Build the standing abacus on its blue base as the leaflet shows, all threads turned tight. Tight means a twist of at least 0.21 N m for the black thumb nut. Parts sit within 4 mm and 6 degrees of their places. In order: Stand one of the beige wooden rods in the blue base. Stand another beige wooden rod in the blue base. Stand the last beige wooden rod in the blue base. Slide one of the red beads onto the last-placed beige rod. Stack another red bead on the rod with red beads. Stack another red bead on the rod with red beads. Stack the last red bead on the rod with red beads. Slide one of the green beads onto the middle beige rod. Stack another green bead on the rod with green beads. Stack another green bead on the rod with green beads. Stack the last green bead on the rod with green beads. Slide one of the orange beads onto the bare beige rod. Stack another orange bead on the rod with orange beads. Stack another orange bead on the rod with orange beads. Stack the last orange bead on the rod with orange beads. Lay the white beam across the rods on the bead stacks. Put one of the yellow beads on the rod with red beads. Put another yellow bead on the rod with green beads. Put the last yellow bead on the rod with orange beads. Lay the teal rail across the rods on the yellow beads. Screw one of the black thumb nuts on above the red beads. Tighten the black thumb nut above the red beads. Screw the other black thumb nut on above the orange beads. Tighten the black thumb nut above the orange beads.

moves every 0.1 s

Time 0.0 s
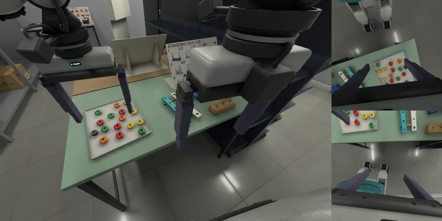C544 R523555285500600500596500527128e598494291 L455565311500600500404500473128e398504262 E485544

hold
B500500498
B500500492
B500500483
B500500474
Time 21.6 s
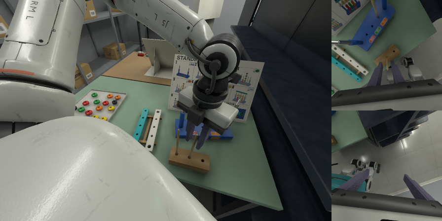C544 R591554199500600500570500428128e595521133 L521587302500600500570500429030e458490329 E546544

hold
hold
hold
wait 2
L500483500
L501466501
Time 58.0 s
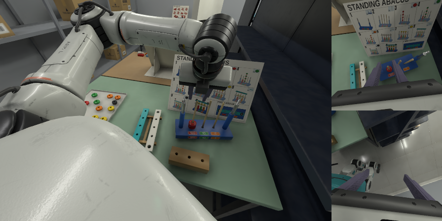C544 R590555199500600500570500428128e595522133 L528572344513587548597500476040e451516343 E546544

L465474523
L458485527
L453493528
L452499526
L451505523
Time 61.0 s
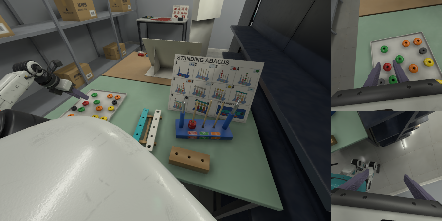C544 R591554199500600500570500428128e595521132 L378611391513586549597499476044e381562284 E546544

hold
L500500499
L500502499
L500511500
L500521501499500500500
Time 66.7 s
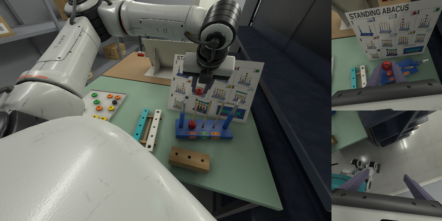C544 R591555199500600500570500428128e595522132 L532570349512587549597500476034e453512342 E546544

L493505477e502495498
L494508482
L497511492
L500516498
L501520500499500500500
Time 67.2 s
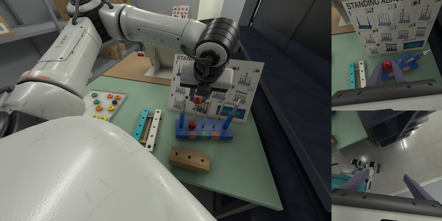C544 R591554199500600500570500428128e595522132 L530575343512587549597500476034e454512342 E546544

L500532499
L500543499
L501549499e508519505
L501548499e509518504
L500538499
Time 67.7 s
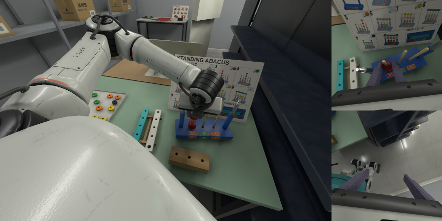C544 R591555199500600500570500428128e595522132 L530600342511587548597501476034e458522344 E546544

L500526500500500499510
L500513500500500500506
L500504500
hold
hold
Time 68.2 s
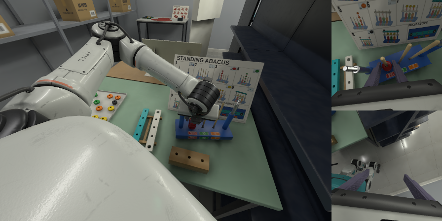C544 R591555199500600500570500428128e595522132 L530605342512587548597500476040e459525345 E546544

hold
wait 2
L500480500
L500459500
L500449500e491476495
L500447500500500500500e491474494
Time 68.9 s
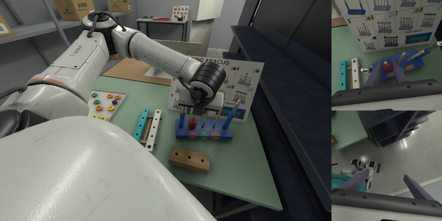C544 R591555199500600500570500428128e595522133 L530591342512587548597500476040e456519344 E546544

L499446502e490477494
L495449506500500500504e488482494
L484462520500499500500e476492496
L474477534500497500500e465502498
L467490542500497501500
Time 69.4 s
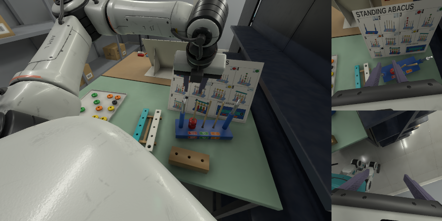C544 R590555199500600500570500428128e595522133 L525568348512587548597500477040e444512341 E546544

L465497543500497501500
L461503539501497500500
L457506534501497500500
L453509525500497501500
L450512517500497501500
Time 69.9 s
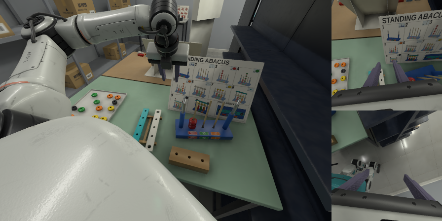C544 R591555199500600500570500428128e595522132 L501569370509587548598500482044e422523338 E546544

L449515508501497500500
L448517500501497500500
L448518495500497501500
L448519493500497501500
L449520492500497500500e463536459
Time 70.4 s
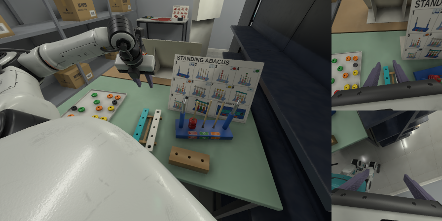C544 R591555199500600500570500428128e595522132 L473579370506587549599500487044e397540322 E546544

L449520492500497500500e468537455
L449519492500497501500e473536452
L448519492500497501500
L449519492500497501500
L448520491499497501500e487523445
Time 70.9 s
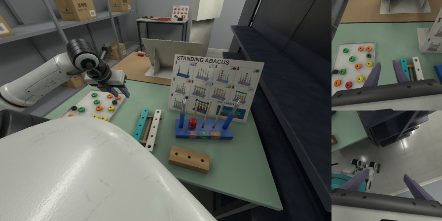C544 R591555199500600500570500428128e595522132 L445589366504587550600500492044e383558294 E546544

L448519491500497500500e493521444
L449519492500497500500e496517446
L449519492500497501500e500512451
L451518493e500502456
L464514494500498501500e491471465
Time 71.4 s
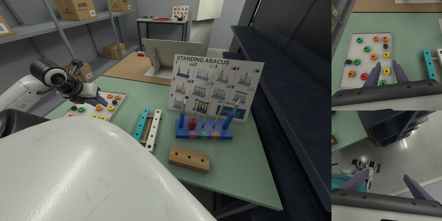C544 R591554199500600500570500428128e595522132 L419599362502587550600500496044e381566265 E546544

L478509496e484439476
L485505498500499500500e487421488
L486505498e495416495
L486505498e503420502
L486506497e510429509
